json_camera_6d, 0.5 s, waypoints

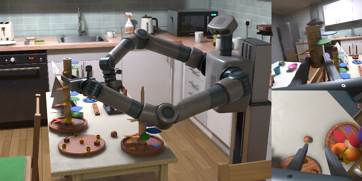R -107 106 2102, 17 96 23, 70 4 -71, 54. L -338 -65 1903, -59 -23 77, 80 -17 57, 39. Base. Camera 868, 0 -96 -29
{"right": {"position": [-0.107, 0.106, 2.102], "rotation": [0.689, -0.283, 0.667, 0.704, 0.041, -0.709], "gripper": 0.054}, "left": {"position": [-0.338, -0.065, 1.903], "rotation": [0.000, -0.957, -0.291, 0.804, -0.173, 0.569], "gripper": 0.039}, "base": [0.000, 0.000, 0.000]}

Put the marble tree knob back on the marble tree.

{"right": {"position": [-0.123, 0.191, 2.147], "rotation": [0.280, -0.271, 0.921, 0.960, 0.080, -0.269], "gripper": 0.054}, "left": {"position": [-0.232, -0.078, 1.903], "rotation": [0.003, -0.956, -0.293, 0.931, -0.104, 0.349], "gripper": 0.027}, "base": [0.000, 0.000, 0.000]}
